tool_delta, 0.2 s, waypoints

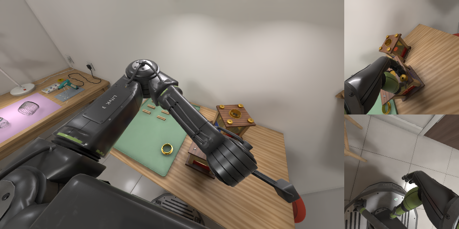R 266 980 -257, -37 77 52, 52 64 -57, 96, tips 15 -12 123, 21 106 124, 4 106 125, -13 107 122, -28 104 102. L 177 407 153, 0 100 -1, -57 -1 -82, 19, tips 16 -30 124, 23 -64 124, 6 -64 125, -10 -40 65, -21 -39 59. Base. Head 19 48. Camera 1424, 0 74 67, 100 0 0

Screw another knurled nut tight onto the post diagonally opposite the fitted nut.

R500500500500500500500i500500500r500500500 L500500501500500507482t504467485i498515495m499517492r500500497l501500497 B500500500
